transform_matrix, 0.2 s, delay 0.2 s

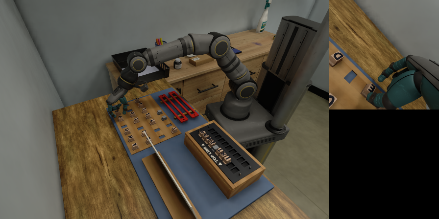R 636 26 57, 0 0 -100, 97 23 0, 11, tips 19 20 104, 18 58 105, 4 28 69. Base. Camera 601 610 550, -19 -73 -65, -96 27 -1
matrix: -0.225 0.974 -0.004 0.636 0.974 0.225 0.001 0.026 0.002 -0.004 -1.000 0.057; gripper: 0.011; thumb: 0.019 0.020 0.104; index: 0.018 0.058 0.105; middle: 0.004 0.028 0.069
base: 0.000 0.000 0.000

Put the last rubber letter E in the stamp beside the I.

matrix: -0.234 0.972 -0.003 0.635 0.972 0.234 0.000 0.027 0.001 -0.003 -1.000 0.041; thumb: 0.019 0.020 0.105; middle: 0.005 0.028 0.069
